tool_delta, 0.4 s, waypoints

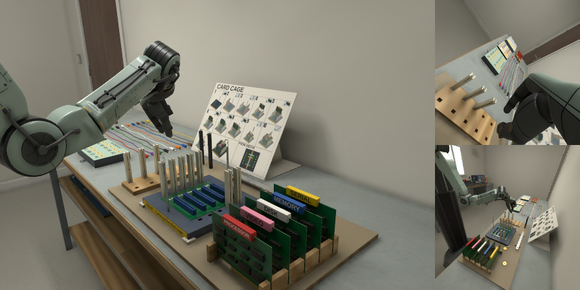R -169 258 938, 23 94 27, -59 -9 80, 11, tips 19 35 149, 21 77 150, 8 53 88, -13 48 80. Base. Camera 447, -1 32 95, 100 4 0

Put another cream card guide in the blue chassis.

R521560541498500500501t500500500i500499499m500500502r500500500 B500500500
